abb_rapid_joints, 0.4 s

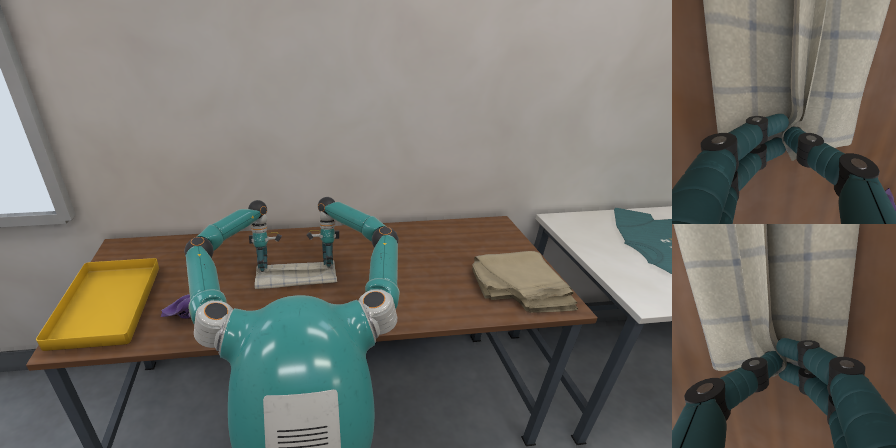R joints 125 48 -78 64 110 -105 46, 580 -132 833, -30 1 -95, 95 -1 -30, 0, tips 0 -10 145, 12 2 147, -12 2 146. L joints 125 48 -78 64 -71 105 -134, 579 131 835, -29 0 -96, -96 0 29, 0, tips 0 8 145, 12 -4 148, -12 -5 147. Torso joints 295. Base. Camera -831 -12 1877, 85 -9 -52, -11 -99 0
T_ROB_R: MoveAbsJ [124.5,48.1,-78.5,63.7,109.8,-104.6,46.0], vmax, fine, tool0;
T_ROB_R: g_MoveTo 0.0;
T_ROB_R: Set_thumb [0.0,-9.9,144.6];
T_ROB_R: Set_index [11.5,2.0,146.8];
T_ROB_R: Set_middle [-11.5,1.8,145.8];
T_ROB_L: MoveAbsJ [124.7,48.2,-78.4,64.5,-70.5,104.8,-133.9], vmax, fine, tool0;
T_ROB_L: g_MoveTo 0.0;
T_ROB_L: Set_thumb [0.0,8.3,145.3];
T_ROB_L: Set_index [11.5,-4.4,147.7];
T_ROB_L: Set_middle [-11.5,-4.7,147.2];
Set_torso [294.5];
Set_base [0.0,0.0,0.0];

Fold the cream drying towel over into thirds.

T_ROB_R: MoveAbsJ [124.5,52.2,-77.9,73.4,106.1,-99.1,50.6], vmax, fine, tool0;
T_ROB_R: g_MoveTo 28.9;
T_ROB_R: Set_thumb [0.0,-23.2,145.3];
T_ROB_R: Set_index [11.5,22.2,146.5];
T_ROB_R: Set_middle [-11.5,22.5,146.4];
T_ROB_L: MoveAbsJ [124.8,52.5,-77.9,74.6,-74.3,99.0,-129.0], vmax, fine, tool0;
T_ROB_L: g_MoveTo 28.8;
T_ROB_L: Set_thumb [0.0,23.3,145.6];
T_ROB_L: Set_index [11.5,-22.0,146.8];
T_ROB_L: Set_middle [-11.5,-22.0,146.6];
